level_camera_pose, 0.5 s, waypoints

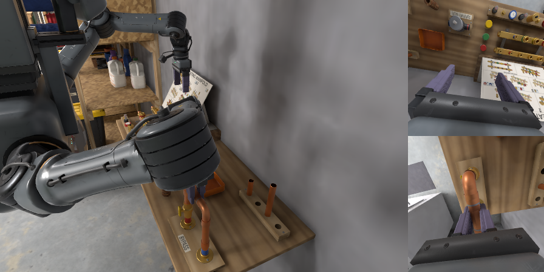R -16 561 574, 0 100 0, 90 0 43, 21. L -96 403 1113, 0 100 0, -43 0 90, 94. Base. Camera 767, 1 51 86, 100 -2 0
R496640394500600500590500543021 L476601528500600500457500590094 B500500500

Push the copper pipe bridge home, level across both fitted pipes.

R496640394500600500590500543044
